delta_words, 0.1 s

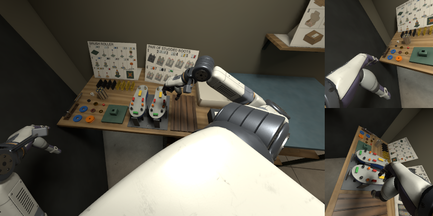R 45 431 388, -3 100 2, -89 -3 46, 32, tips 15 15 124, 15 79 125, 6 44 74, -10 40 66, -22 39 60. L -437 418 146, -4 98 20, 69 18 -70, 96, tips 15 12 123, 21 -106 124, 4 -106 125, -13 -107 122, -28 -104 102. Base. Head -40 54. Camera 671, 0 81 58, 100 0 0

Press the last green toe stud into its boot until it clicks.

R right 45 up 23 away 22 tipnear 1 cw 10 tipright 1 close 1t500501500i500500500m500500500r500500500l500500500 L right 0 tipaway 0 B500500500
